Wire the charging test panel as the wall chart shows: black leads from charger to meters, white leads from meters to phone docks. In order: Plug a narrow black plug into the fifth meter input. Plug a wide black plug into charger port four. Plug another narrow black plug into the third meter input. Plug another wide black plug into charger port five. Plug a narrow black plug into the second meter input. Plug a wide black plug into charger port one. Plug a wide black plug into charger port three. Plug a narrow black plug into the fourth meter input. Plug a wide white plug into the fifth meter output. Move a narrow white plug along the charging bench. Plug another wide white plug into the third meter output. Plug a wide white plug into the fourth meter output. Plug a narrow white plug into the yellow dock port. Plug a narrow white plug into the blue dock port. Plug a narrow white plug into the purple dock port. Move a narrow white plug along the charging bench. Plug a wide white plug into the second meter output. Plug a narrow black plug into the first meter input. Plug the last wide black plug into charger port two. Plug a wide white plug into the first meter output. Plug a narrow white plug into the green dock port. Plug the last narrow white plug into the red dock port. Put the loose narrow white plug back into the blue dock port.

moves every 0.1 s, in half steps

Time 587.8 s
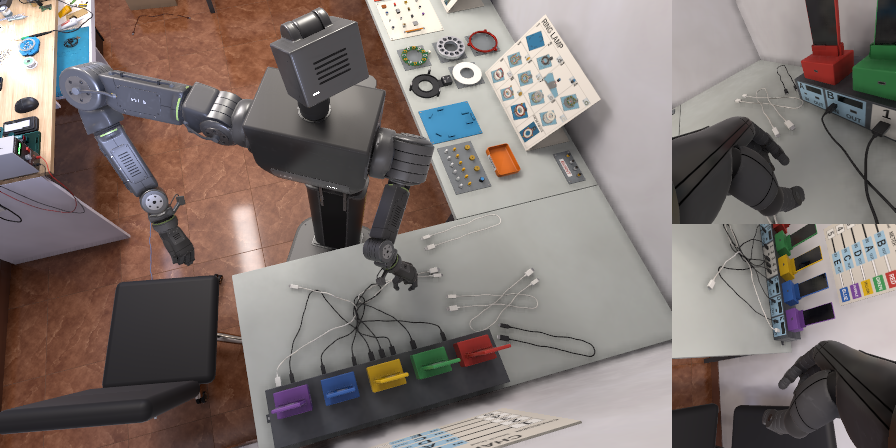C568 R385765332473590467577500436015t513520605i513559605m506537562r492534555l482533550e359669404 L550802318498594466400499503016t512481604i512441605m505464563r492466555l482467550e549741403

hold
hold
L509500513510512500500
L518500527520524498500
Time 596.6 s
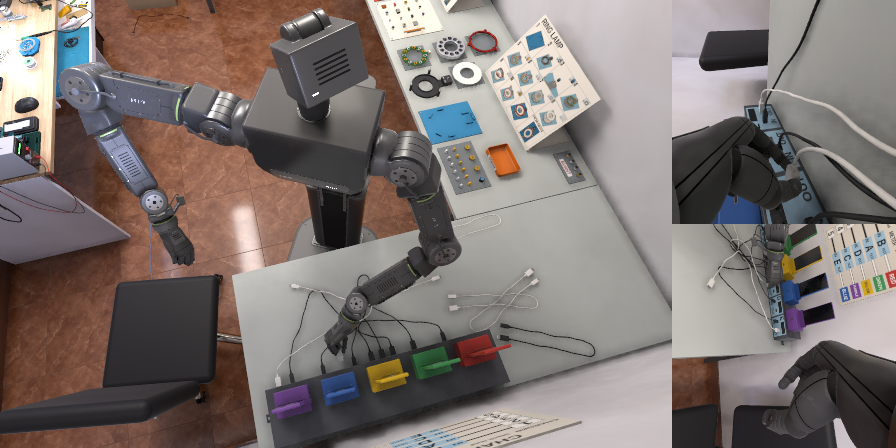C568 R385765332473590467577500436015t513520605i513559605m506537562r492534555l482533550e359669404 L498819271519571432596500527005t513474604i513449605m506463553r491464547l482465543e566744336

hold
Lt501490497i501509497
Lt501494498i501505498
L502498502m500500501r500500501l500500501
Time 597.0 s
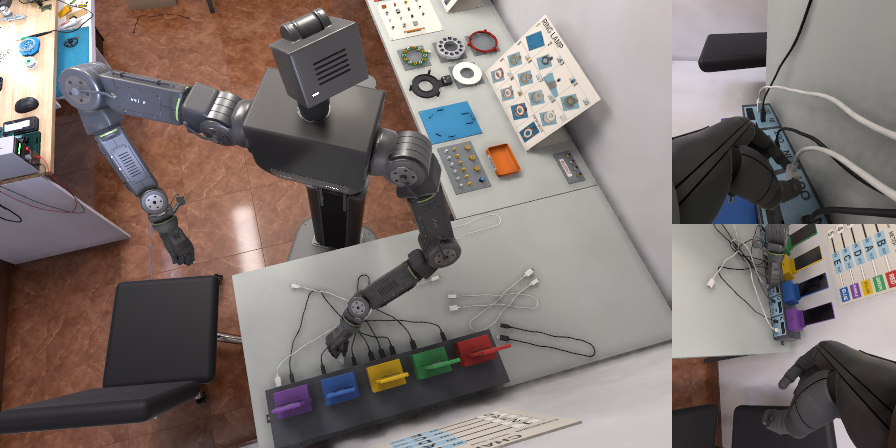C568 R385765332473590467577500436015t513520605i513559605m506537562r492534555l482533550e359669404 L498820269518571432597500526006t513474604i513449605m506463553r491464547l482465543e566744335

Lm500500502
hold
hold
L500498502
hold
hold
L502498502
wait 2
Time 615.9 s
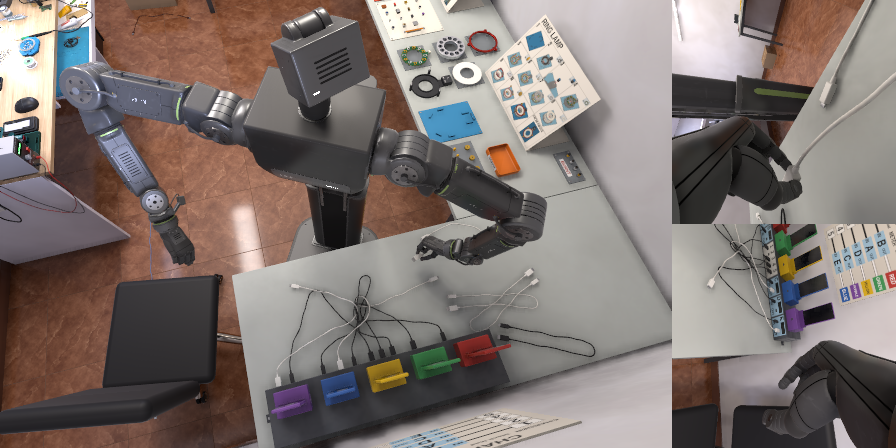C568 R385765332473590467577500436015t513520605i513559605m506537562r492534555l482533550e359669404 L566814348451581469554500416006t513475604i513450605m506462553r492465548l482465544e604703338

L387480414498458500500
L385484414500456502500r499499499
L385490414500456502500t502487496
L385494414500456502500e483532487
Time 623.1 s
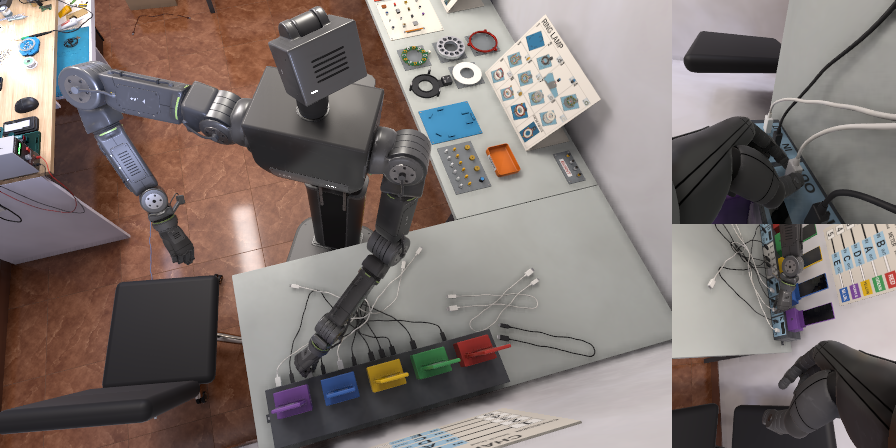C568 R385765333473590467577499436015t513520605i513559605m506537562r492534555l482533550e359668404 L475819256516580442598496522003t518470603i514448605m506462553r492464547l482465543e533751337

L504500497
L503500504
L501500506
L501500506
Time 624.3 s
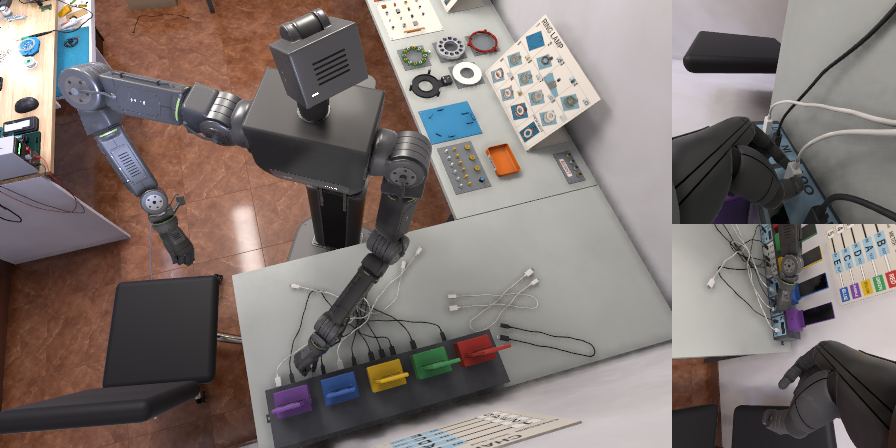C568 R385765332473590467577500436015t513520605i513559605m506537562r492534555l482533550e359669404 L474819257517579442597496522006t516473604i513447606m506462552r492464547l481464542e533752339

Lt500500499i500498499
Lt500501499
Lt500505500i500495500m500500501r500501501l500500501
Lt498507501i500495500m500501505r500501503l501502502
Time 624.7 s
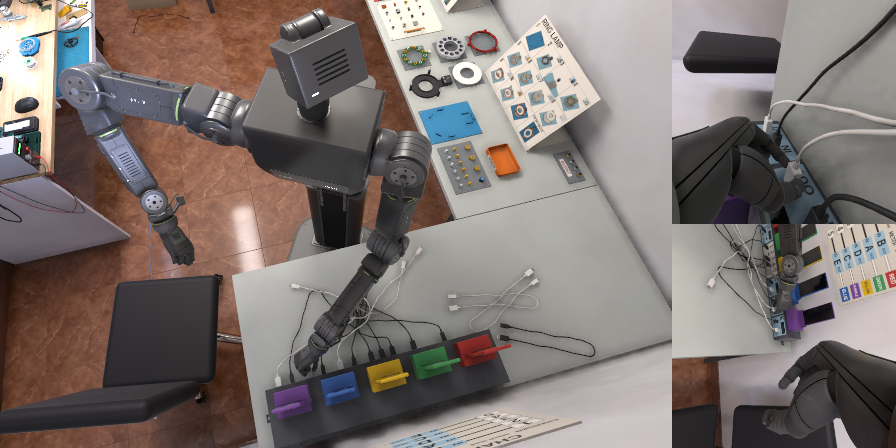C568 R385765332473590467577500436015t513520605i513559605m506537562r492534555l482533550e359669404 L474819257517579442597496522011t516476603i513443605m506462554r492464547l481465543e533752339

Li500497500r500503504l501502505
Lt498503501i500499500m499500505r500501505l500501503
Lm499500505l500500502
Lt499500500r500500502l500500501
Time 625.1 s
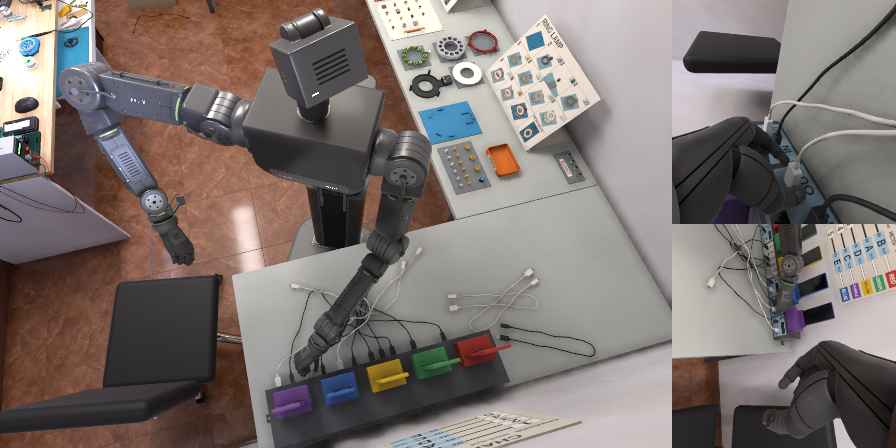C568 R385765332473590467577500436015t513520605i513559605m506537562r492534555l482533550e359669404 L474819257517579442597496522016t514481604i513441605m505463559r492466552l482466547e533752339

L501496504r500500502l500500501
L499482515t499500500l500500501e498506523
L493464528m500500501r500500502l500500501
L491448538r500500502l501501502
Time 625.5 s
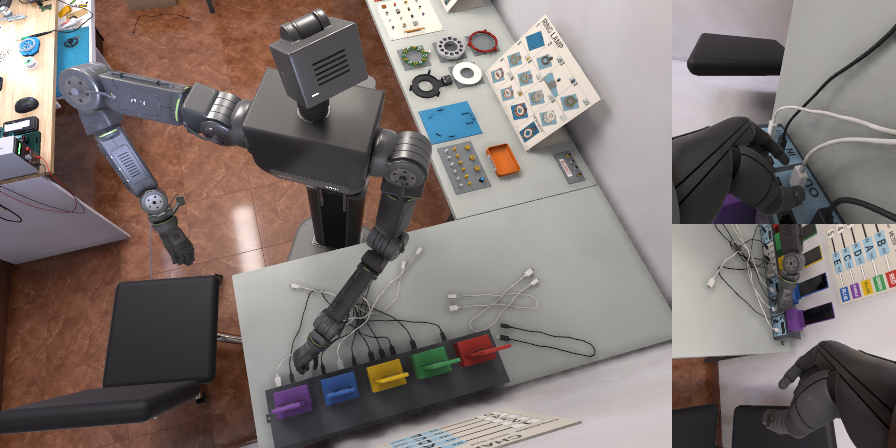C568 R385766332473590467577500436015t513520605i513559605m506537562r492534555l482533550e359669404 L474816260517580442597496522016t513480604i513441605m505464562r492466554l482467548e533753342

L491436547e517510548
L489428557e534508540
L485424570e547504532
L480436587e550502529
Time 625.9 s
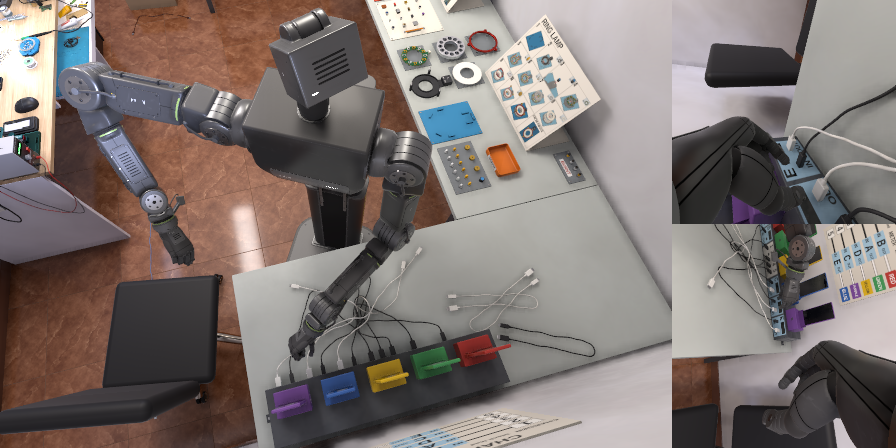C568 R385765332473590467577500436015t513520605i513559605m506537562r492534555l482533550e359669404 L472805268517579442597496522016t513480604i513441605m505464562r492466555l482468550e538754349

L476452598e546500528
L477466592e537500521
L482470573e529498513
L490480545e517498505
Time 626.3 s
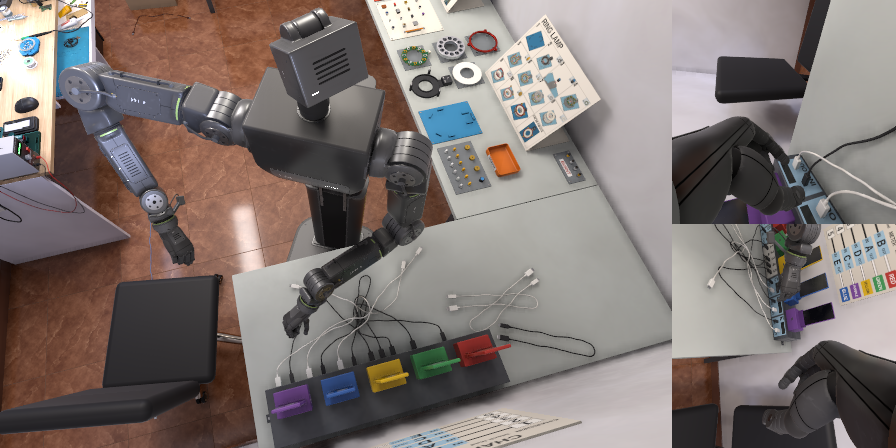C568 R385765332473590467577500436015t513520605i513559605m506537562r492534555l482533550e359669404 L467797284517579441597496522016t513480604i513441605m505464562r492466555l482468550e544754354

hold
hold
hold
hold
hold
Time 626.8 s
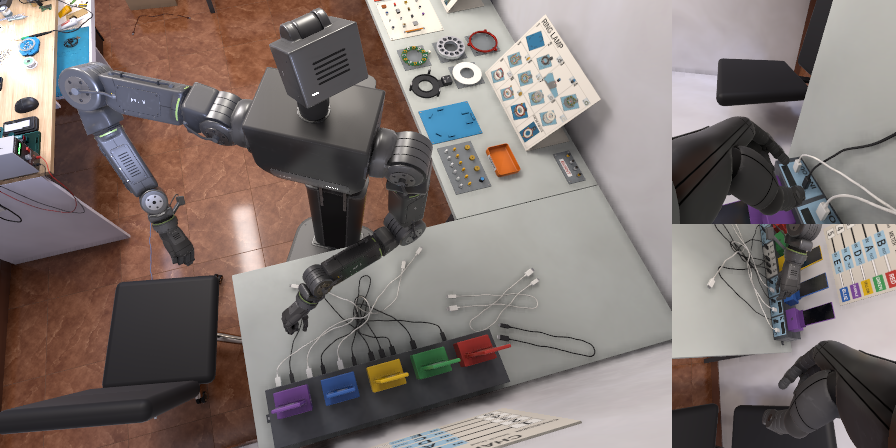C568 R385765332473590467577500436015t513520605i513559605m506537562r492534555l482533550e359669404 L467797286517579442597496522016t513480604i513441605m505464562r492466555l482468550e545754354

B500498494
B500494484
B499489471
L498498502 B498484460
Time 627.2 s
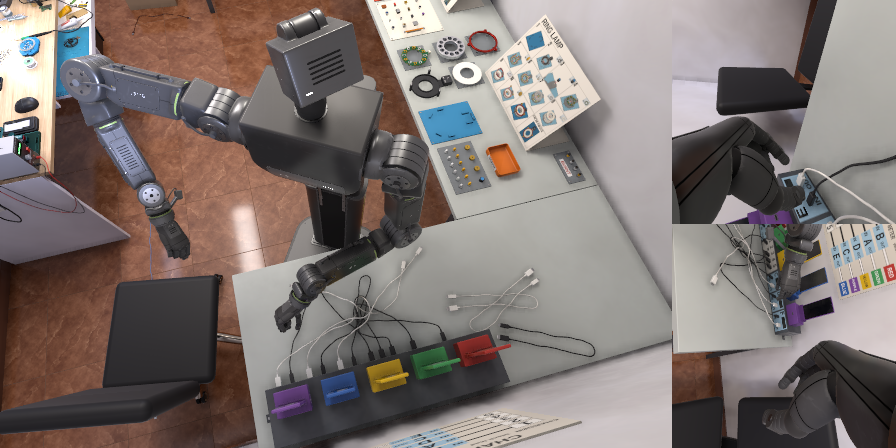C568 R380765338471590469573500432015t513520605i513559605m506537562r492534555l482533550e358669410 L459797288513580441598496517016t513480604i513441605m505464562r492466555l482468550e542754352

B498480449
B498476439
B497473431
B496471425
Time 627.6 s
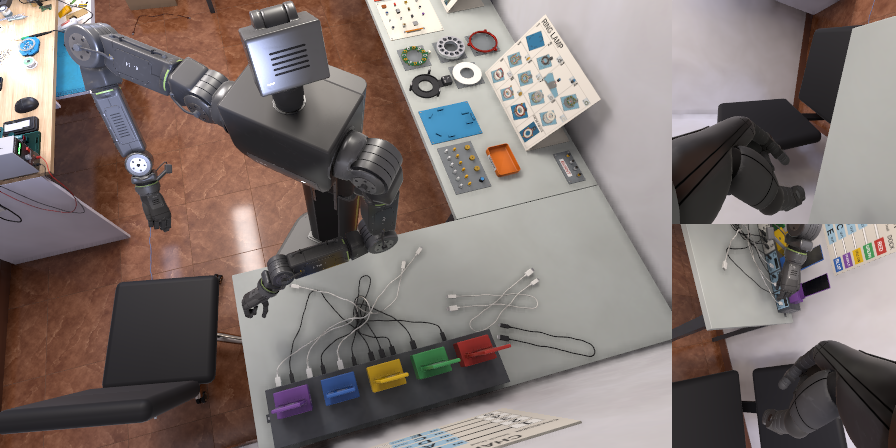C568 R365765359467590473562500421015t513520605i513559605m506537562r492534555l482533550e354669435 L435797297505579440600496502016t513480604i513441605m505464562r492466555l482468550e526754348

B496470421
B496469418
B496468417
B495468417
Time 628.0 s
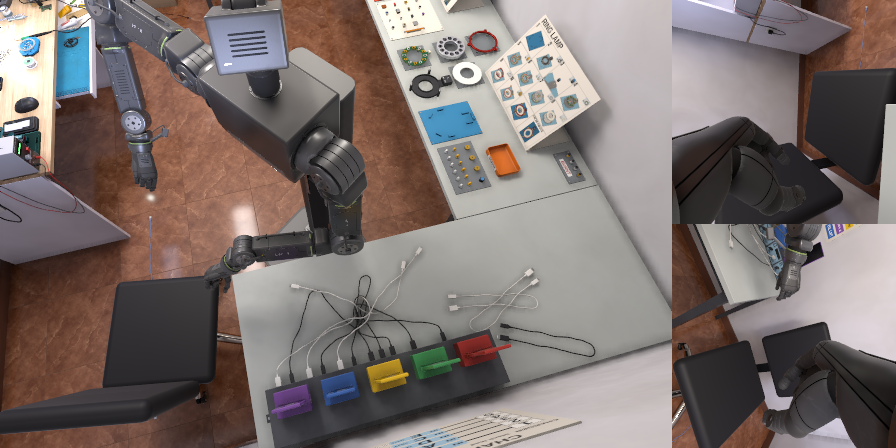C568 R348765398461590483540500408015t513520605i513559605m506537562r492534555l482533550e356669470 L400797320489579440597496476016t513480604i513441605m505464562r492466555l482468550e504754346

B496469420
B496471425
B497474432
B497477440
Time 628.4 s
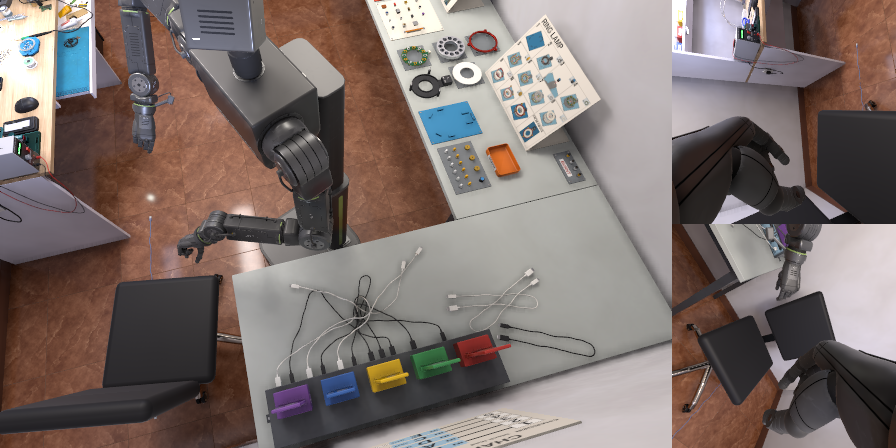C568 R342766433458590491520499402015t513520605i513559605m506537562r492534555l482533550e365668502 L376797345477579444590495457016t513480604i513441605m505464562r492466555l482468550e483754349

B498480450
B499484460
B499489472
B499494484
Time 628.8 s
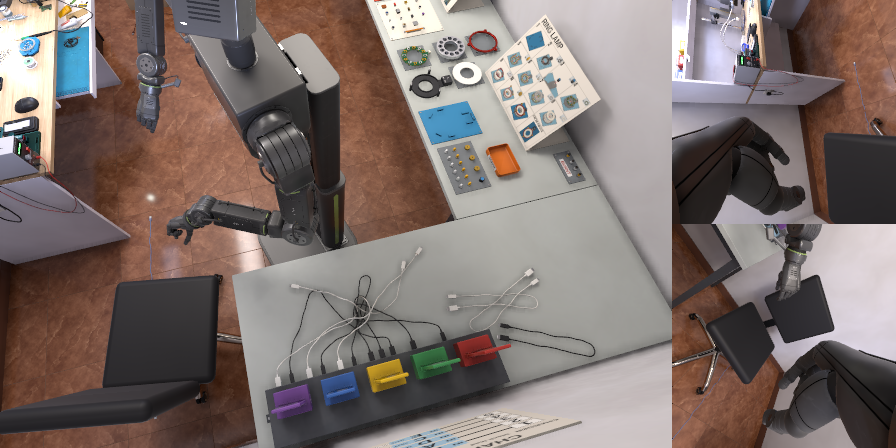C568 R341766450457590495510499400015t513520605i513559605m506537562r492534555l482533550e373668518 L367797360471579446585495448016t513480604i513441605m505464562r492466555l482468550e471754352

hold
hold
hold
hold
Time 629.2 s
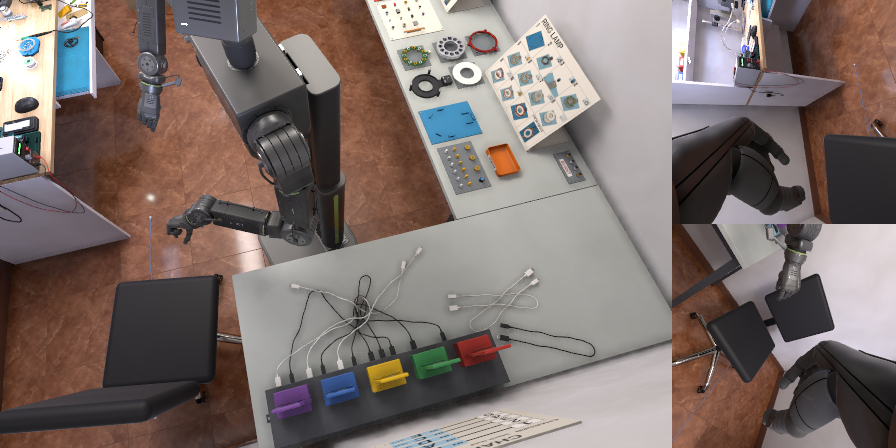C568 R342765450457590496509500400015t513520605i513559605m506537562r492534555l482533550e374668520 L367797359471580447585496447016t513480604i513441605m505464562r492466555l482468550e470754353

hold
hold
hold
hold
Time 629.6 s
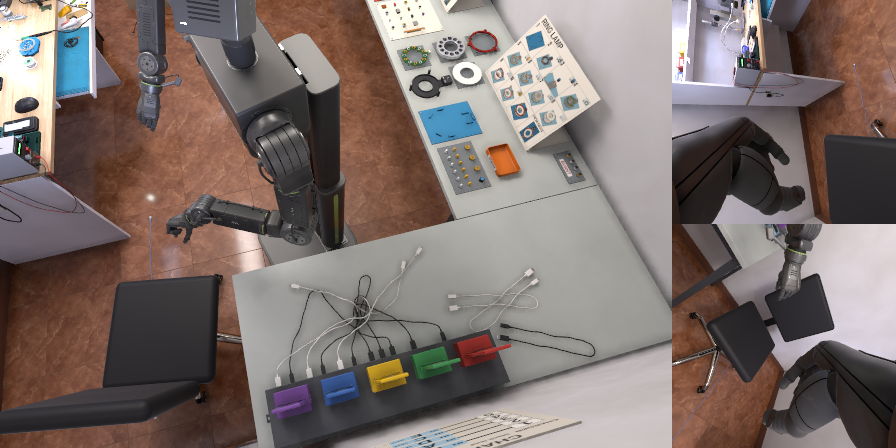C568 R341766451457590496509499400015t513520605i513559605m506537562r492534555l482533550e374669520 L367797360471579447585496447016t513480604i513441605m505464562r492466555l482468550e470754353

hold
L530502498500488500500e523502514
L559504499498474500500e547500523
L596506502498458502500e578498546
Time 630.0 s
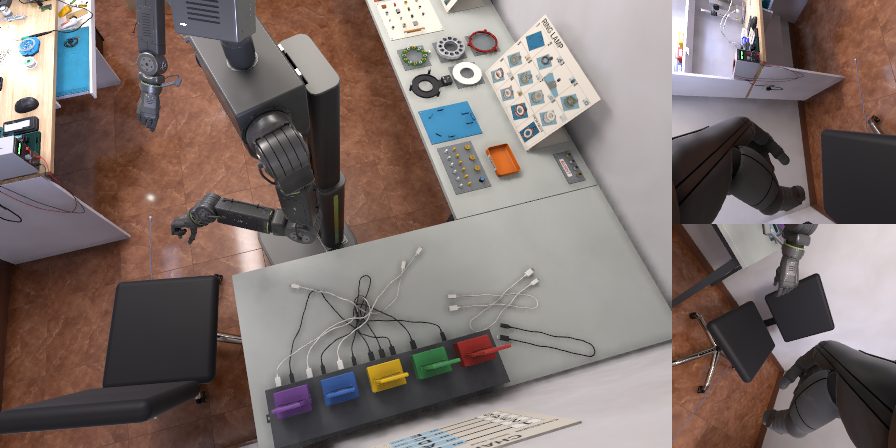C568 R341766450457590496509500400015t513520605i513559605m506537562r492534555l482533550e374669520 L372798359476579444589495455016t513480604i513441605m505464562r492466555l482468550e474754354

L618506501498448502500e591492547
L633508501498442502500e600484562
L636510498496440501500e594478555
L638510497496438501500e585474551
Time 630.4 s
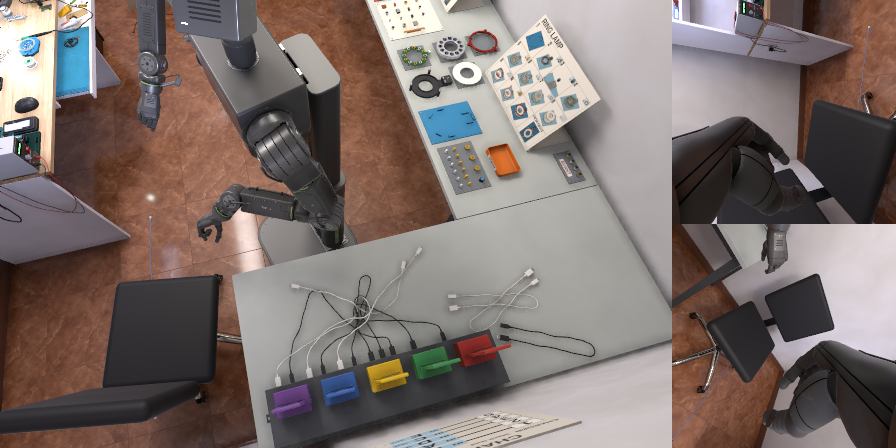C568 R342765451457590496509500400015t513520605i513559605m506537562r492534555l482533550e374669520 L394799359494579439599496486016t513480604i513441605m505464562r492466555l482468550e490752363

L636510496496438501500e579470552
L636508498496438501500e576466556
L636510496496438501500
L638510496496438499500
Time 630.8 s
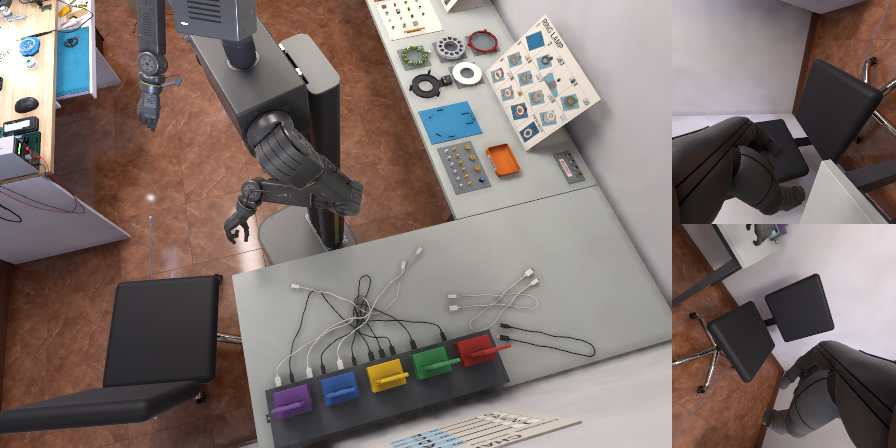C568 R341765450457590496509500400015t513520605i513559605m506537562r492534555l482533550e374669520 L418801359516578439598497522016t513480604i513441605m505464562r492466555l482468550e503746371

L638510496496438499500e560454570
L638510496496438499500
L638510496496438499500
L637510494495438497500
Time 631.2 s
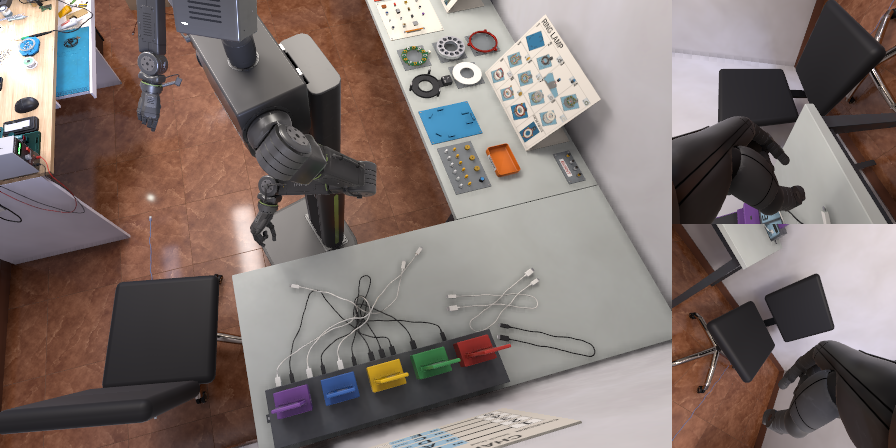C568 R342765451457590496509499400015t513520605i513559605m506537562r492534555l482533550e374669520 L442802358536577447584498554016t513480604i513441605m505464562r492466555l482468550e513738382

L637510494495438497500e535446566
L639510493497438496500e529446566
L639512493497438496500
L639512493497438496500
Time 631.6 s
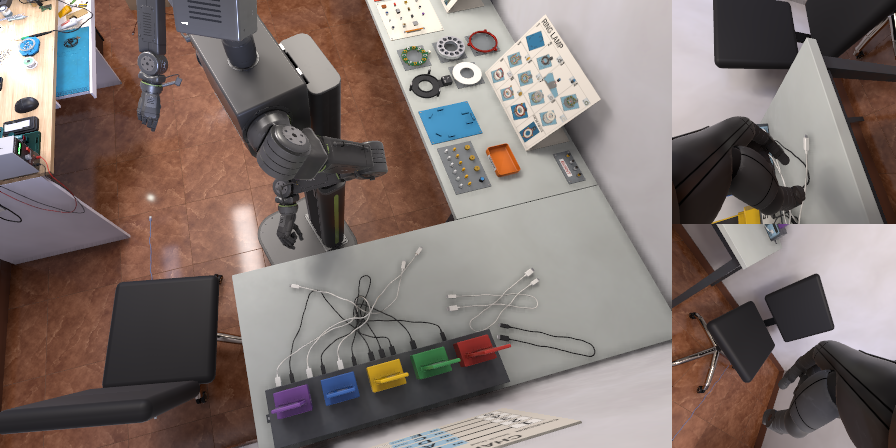C568 R342765451457590496509500400015t513520605i513559605m506537562r492534555l482533550e374669520 L465804358554576462559498580016t513480604i513441605m505464562r492466555l482468550e519729391

L639510491497438496500e513452557
L639510491497438496500e509452557
L639510493497438496500e511460537
L639510493497438496500e517468515
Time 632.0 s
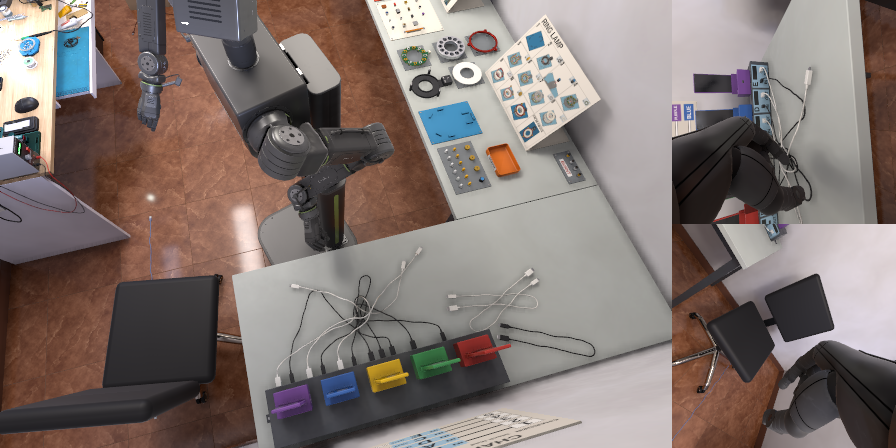C568 R342765451457590496509500400015t513520605i513559605m506537562r492534555l482533550e374669520 L486805357563575480531499595016t513480604i513441605m505464562r492466555l482468550e522722399

L641510491499438496500
L641510491499438496500
L641510491499440496500
L639512491499444496500
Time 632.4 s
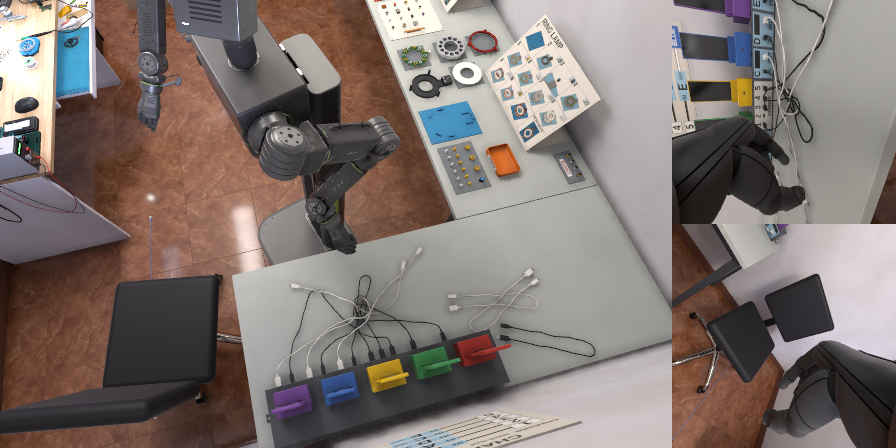C568 R342765451457590496509500400015t513520605i513559605m506537562r492534555l482533550e374669520 L513807357568573506492499600016t513480604i513441605m505464562r492466555l482468550e525717400

L641512493500448498500e490484531
L641510493500454498500e482490534
L644508494502456498500e487494525
L642508495502458498500e504498497
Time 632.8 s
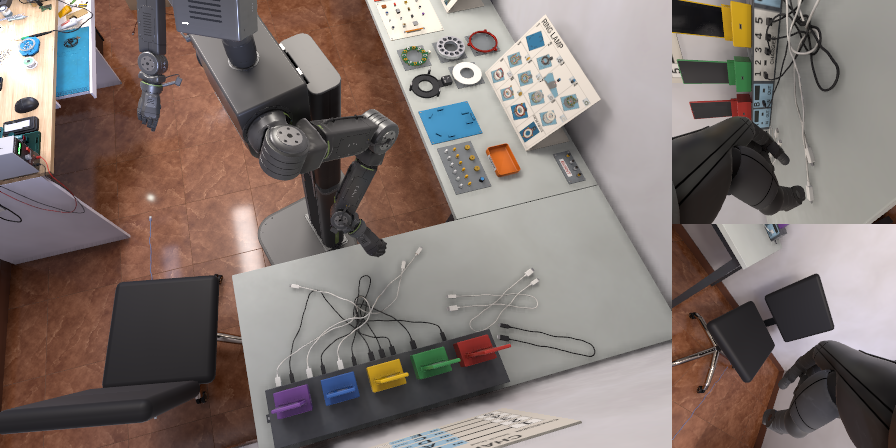C568 R342765451457590496509500400015t513520605i513559605m506537562r492534555l482533550e374669520 L534809356565573522468500595016t513480604i513441605m505464562r492466555l482468550e523715405

L641510493502458498500e517500474
L641512493500458498500e526502458
L639514491500456498500e525508450
L615528492502450498500e513530442
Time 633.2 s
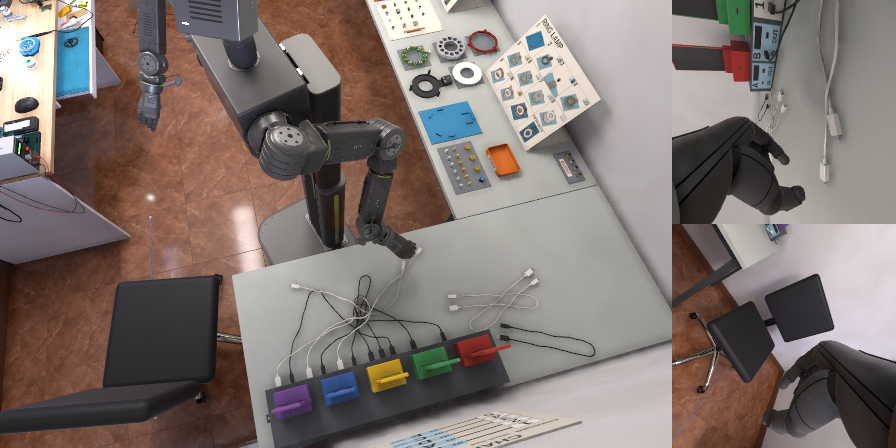C568 R342765451457590496509500400015t513520605i513559605m506537562r492534555l482533550e374669520 L560811356557572539444500583016t513480604i513441605m505464562r492466555l482468550e527715399

L586542491502446498500e498552437
L547550493502448498500e484562440
L521548494502456498500e479558447
L506532497502472498500
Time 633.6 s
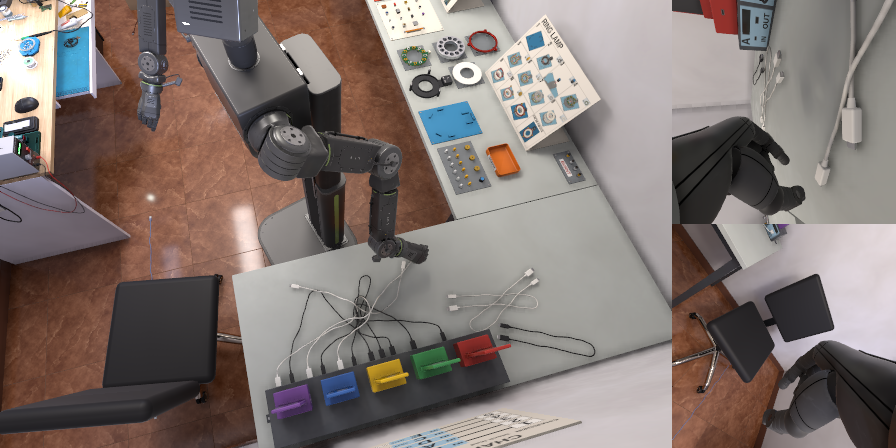C568 R342765450457590496509500400015t513520605i513559605m506537562r492534555l482533550e374669520 L569819355545571555423500563016t513480604i513441605m505464562r492466555l482468550e526723389

L500518498
hold
hold
hold
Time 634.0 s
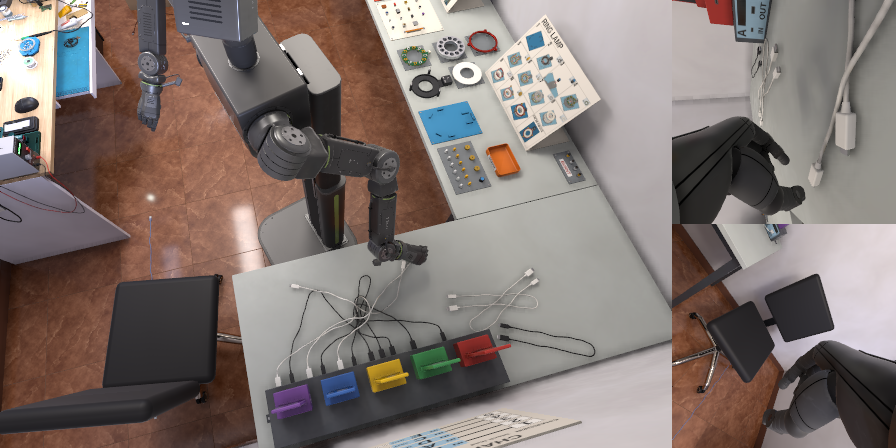C568 R342765451457590496509500400015t513520605i513559605m506537562r492534555l482533550e374669520 L568820355543570556420501561016t513480604i513441605m505464562r492466555l482468550e524726387

hold
hold
L500500498
L499500496
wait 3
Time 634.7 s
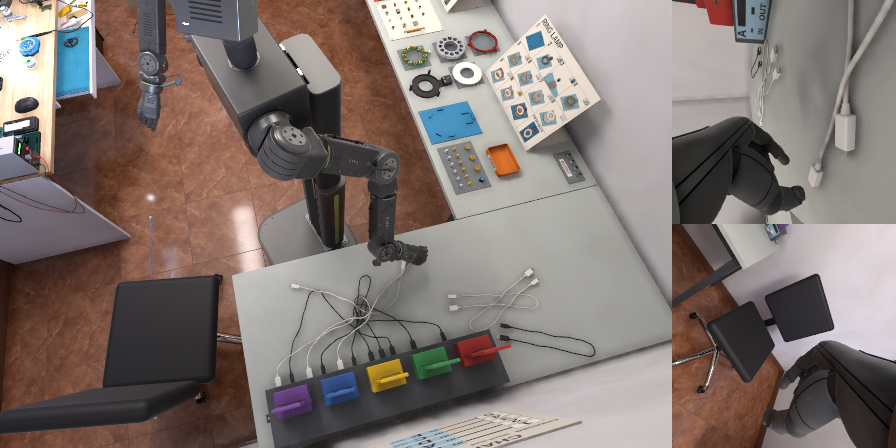C568 R342765451457590496509500400015t513520605i513559605m506537562r492534555l482533550e374669520 L568820355543570556420501561016t513480604i513441605m505464562r492466555l482468550e524726387

L499516504500498502500
L500532508
L500542508
L498542502
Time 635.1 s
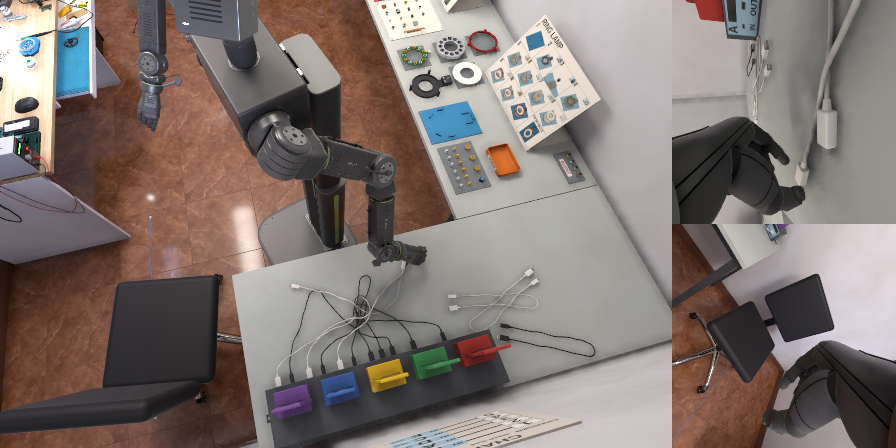C568 R342765451457590496509500400015t513520605i513559605m506537562r492534555l482533550e374669520 L568825356542571557420500560016t513480604i513441605m505464562r492466555l482468550e523729385

L500528500
hold
L500504498
hold
hold
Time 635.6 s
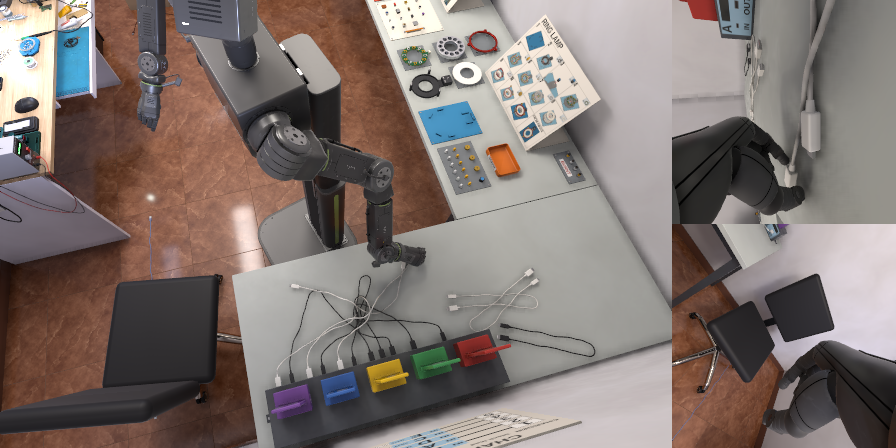C568 R342765450457590496509500400015t513520605i513559605m506537562r492534555l482533550e374669520 L568828356542571557420500560016t512480604i513441605m505464562r492466555l482468550e521731383

L500500498t500495500i500505500
hold
L500498500i500506500
Lt501496500i501506500
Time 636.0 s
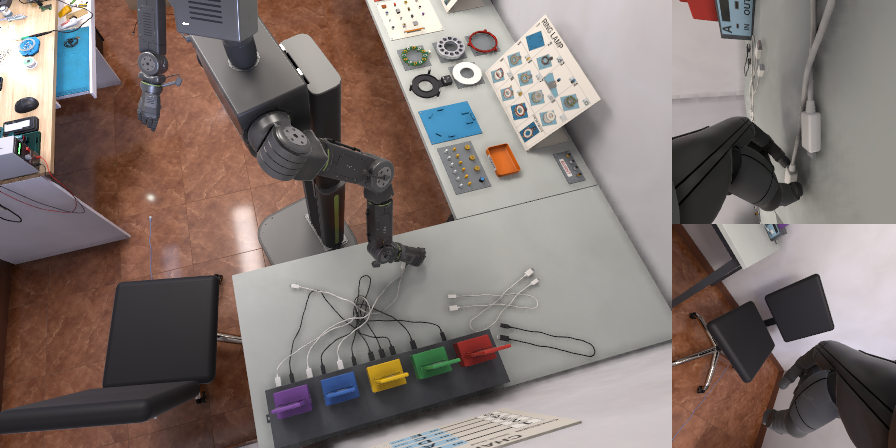C568 R342765450457590496509500400015t513520605i513559605m506537562r492534555l482533550e374669520 L568827356542571557420500560009t512476604i513445606m505464562r492466555l482468550e521731383

Lt501496500i501506500
Lt500496500i501506500
Lt500496500i501506500
Lt500499500i500503499
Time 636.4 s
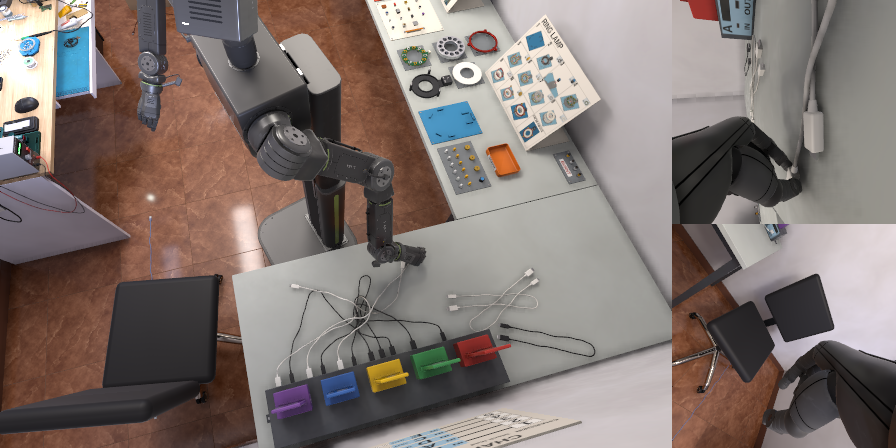C568 R342765451457590496509500400015t513520605i513559605m506537562r492534555l482533550e374669520 L568827357542571557420500560004t513473605i513450606m505464562r492466555l482468550e521731383

Lt501495498i501507497m500500499r500500499
Lt501490496i501511495m500500497r500500497l500500498
Lt501490497i501508497
Lt501494498i501504499m500500497l501500498
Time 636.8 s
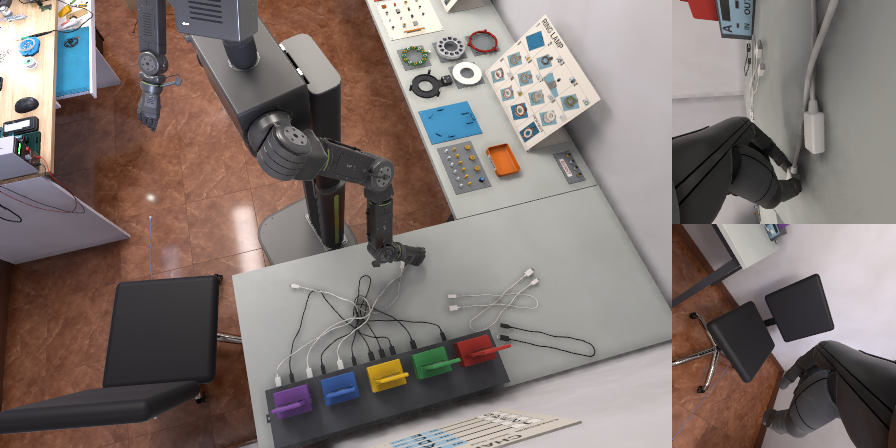C568 R342765450457590496509500400015t513520605i513559605m506537562r492534555l482533550e374669520 L568827357542571557420500560003t513473604i513452605m505463560r492466553l482467548e521731383

Lm500500497r500500498l501500498
L500496498r500500498
L499476494t500495499m500500497
L496452489500502500500
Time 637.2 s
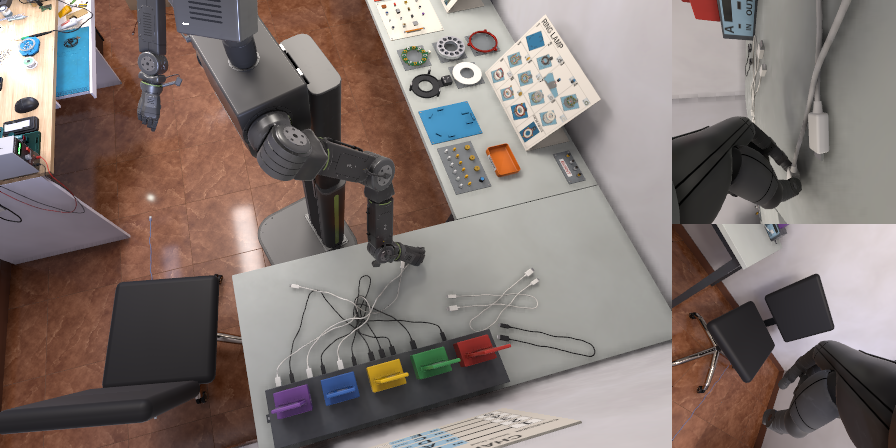C568 R342765450457590496509500400015t513520605i513559605m506537562r492534555l482533550e374669520 L568825356542571557420500560003t513473604i514451605m505463557r492466551l483467546e522730384

L488432478500516500500
L477426466500532500500t500494498i500506498r499499499l500499499
L466426452500550500500t501493498i501507498
L457428437500560500500t501492498i501508497m500499498r500499498l500499499e537434521
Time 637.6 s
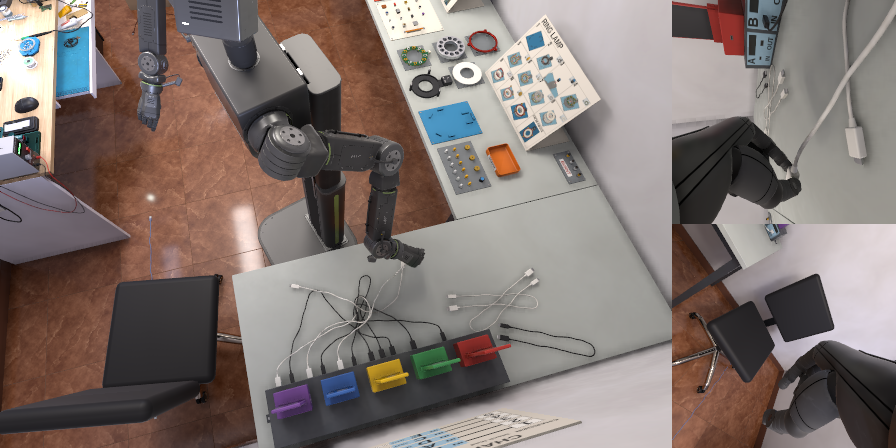C568 R342765451457590496509500400015t513520605i513559605m506537562r492534555l482533550e374669520 L564813350552571547433500574003t513472604i513451605m505463556r491465550l482467545e527722390

L448436422500566500500t501491497i501510496r500499498l500499498e531444512
L445446415500568500500t501489497i501511496e514464518
L447462419500570500500t502488496i502511496m500500498r500499498e496484529
L453472428500570500500l500499499e485496538
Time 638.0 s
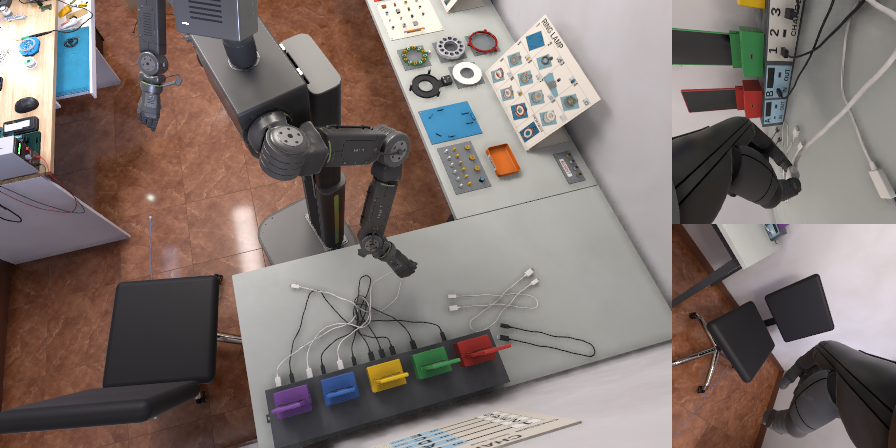C568 R342765450457590496509500400015t513520605i513559605m506537562r492534555l482533550e374669520 L557805337565571527462500592003t513472604i513451605m505462554r492465548l482466544e530714393

L458482433500570500500e484500534
L459488435500570500500e488500523
L458494433500570500500e496500509
L458498429500570500500e502500498
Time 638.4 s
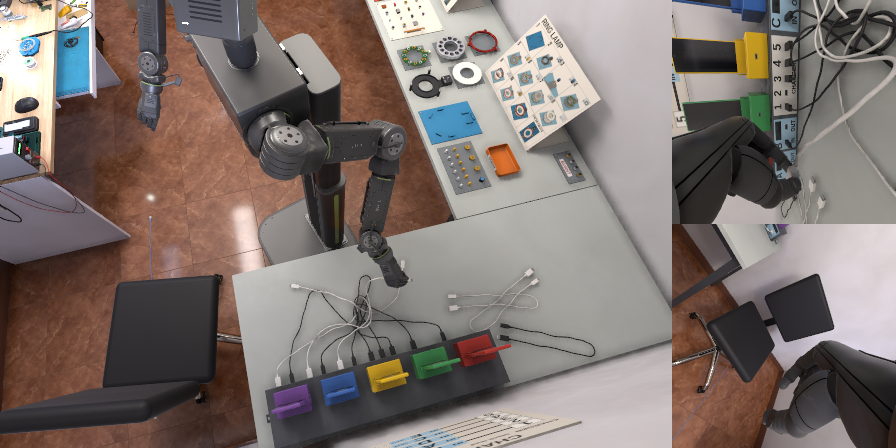C568 R342765451457590496509499400015t513520605i513559605m506537562r492534555l482533550e374669520 L550802325571571499501500600003t513472604i514451605m505462553r492464548l482465543e528714398

L457500427500570500500
L458500429500570500500
L460500430498570502500
L460498430498570502500
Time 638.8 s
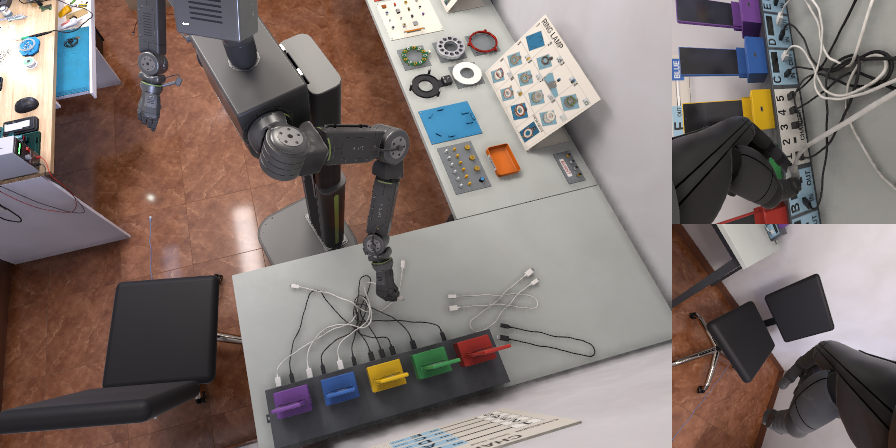C568 R342765450457590496509500400015t513520605i513559605m506537562r492534555l482533550e374669520 L542801310563570468545500589003t513472604i514451605m505462553r492464548l482465543e529714395

L462496432500566502500e500518478
L460496430502562500500e529492441
L456490421502558500500e548474413
L450484410502558500500t501490497i501510497e546472401
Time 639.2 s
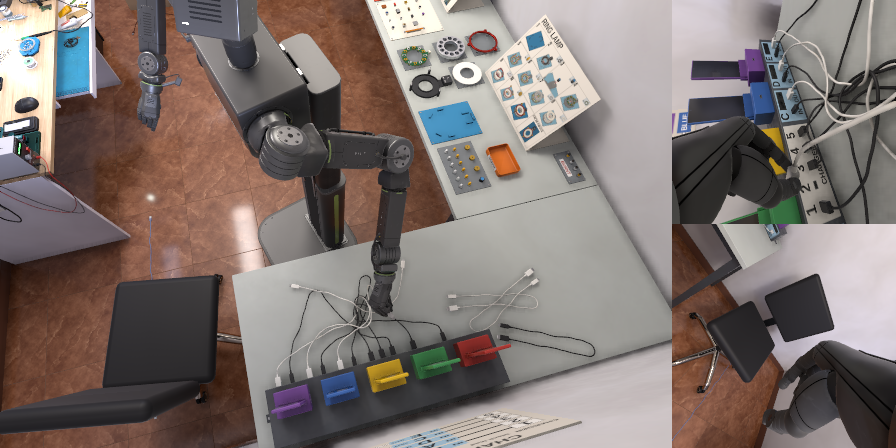C568 R342765451457590496509499400015t513520605i513559605m506537562r492534555l482533550e374669520 L534800297548570447574500567003t513472604i514451605m505462553r492464548l482465543e532715388

L451484406500556500500t501492497i501508497e535480399
L457488406500554500500t501496499i501505499m500500501e528482391
L471500416502548502500m500500502r500500501l500501501e522482384
L486510427502542502500e513482381
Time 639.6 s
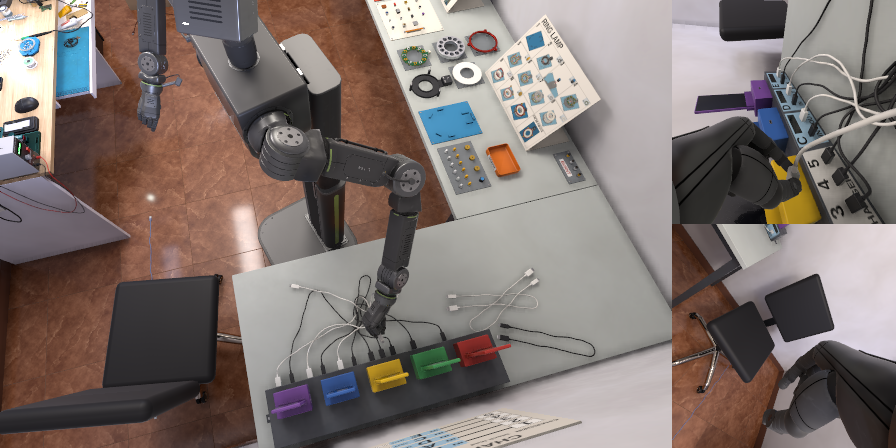C568 R342765450457590496509500400015t513520605i513559605m506537562r492534555l482533550e374669520 L527798281530570435591500542004t513473604i514451606m505462554r492464548l482465544e537712370

L500520439502536502500m500500502e502486385
L510524445500530500500t500494499r500500501l500500501e491492390
L510520459500522500500
L507510474
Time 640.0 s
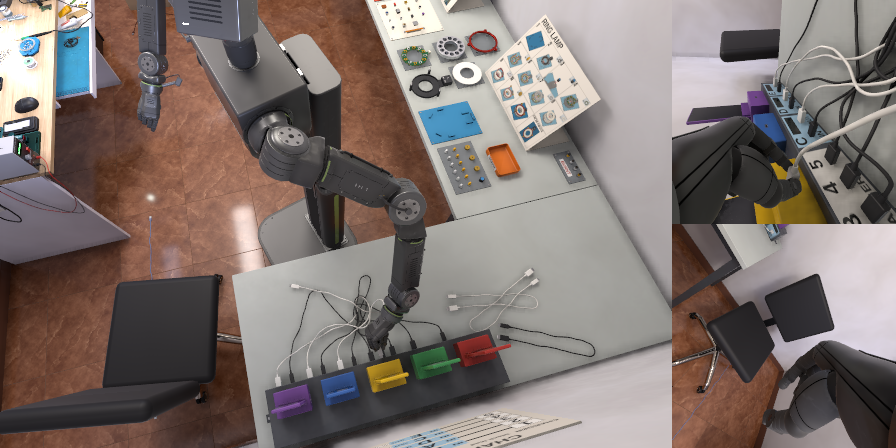C568 R342765450457590496509500400015t513520605i513559605m506537562r492534555l482533550e374669520 L528802273518571432597500525004t512473604i514451606m505462555r492464549l482466545e537710351

Lt501495498
hold
hold
hold
